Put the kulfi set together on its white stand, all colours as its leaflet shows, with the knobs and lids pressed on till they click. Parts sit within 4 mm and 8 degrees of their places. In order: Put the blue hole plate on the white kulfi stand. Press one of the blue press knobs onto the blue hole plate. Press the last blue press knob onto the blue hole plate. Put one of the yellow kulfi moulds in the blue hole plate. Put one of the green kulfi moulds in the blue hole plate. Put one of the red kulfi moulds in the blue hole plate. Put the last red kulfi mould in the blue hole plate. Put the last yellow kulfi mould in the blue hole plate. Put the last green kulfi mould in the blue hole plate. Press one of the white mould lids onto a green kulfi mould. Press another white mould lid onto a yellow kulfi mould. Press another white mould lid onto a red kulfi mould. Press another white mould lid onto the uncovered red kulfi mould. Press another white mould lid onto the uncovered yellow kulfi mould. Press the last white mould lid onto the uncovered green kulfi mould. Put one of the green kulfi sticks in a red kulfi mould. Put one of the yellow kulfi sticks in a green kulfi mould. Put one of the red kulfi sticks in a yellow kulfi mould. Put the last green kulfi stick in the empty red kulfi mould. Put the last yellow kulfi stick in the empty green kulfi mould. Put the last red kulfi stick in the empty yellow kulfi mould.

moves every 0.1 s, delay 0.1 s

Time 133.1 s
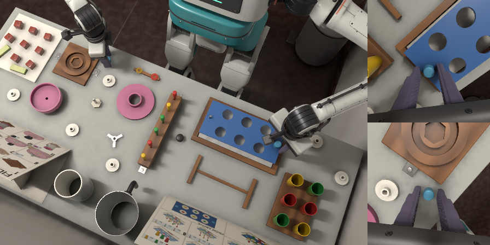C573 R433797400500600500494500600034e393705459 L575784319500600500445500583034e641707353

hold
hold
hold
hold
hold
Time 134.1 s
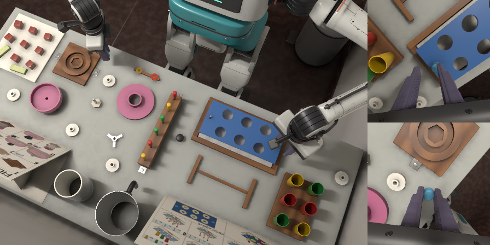C573 R434785399500600499494501600021e393703461 L576775315500600500441500581034e641706352

R536475477e499480447 L509487452500483500500e486496482
R542485473e505480435 L510489451500483499500
R544490471e511482434 L510490451500483499500
R545492472 L510491451499483500500
R545492471 L510492450498483500500
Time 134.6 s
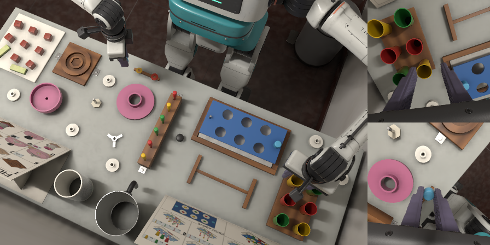C573 R455771385499600501494499600021e395693433 L581767286500600501417499555049e632704343

R545492471 L510493450499483499500
R545492472 L509495450499484499500
R543493473e533491455 L509499453499485499500
R540493474e531491463 L509504457498485499500
R540493474 L506512471498489499500
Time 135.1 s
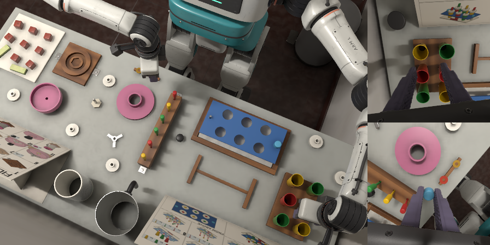C573 R479767370499600501494499600021e410687402 L586764260500600502404499527049e614702331

R543492472 L503519487499495499500
R545492472 L502516496
R545492472
R544492472 L500501499
R544492471 L500500499499500500500
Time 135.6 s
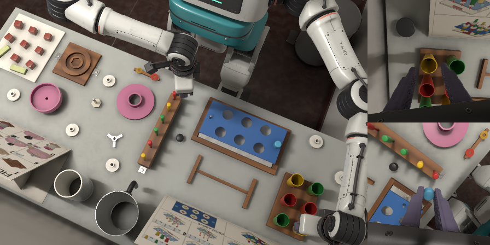C573 R503763355500600501494499600021e432685384 L587770255500600501402500520049e606705327

R543498471
R541506473
R528514482
R511521492
R500518497
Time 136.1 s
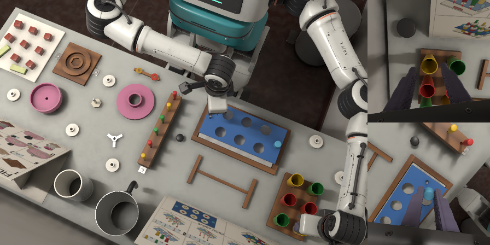C573 R523765343500600501494499600021e455689375 L588770255500600500402500520049e606705327

hold
hold
R500500500
hold
R500511500e503501499
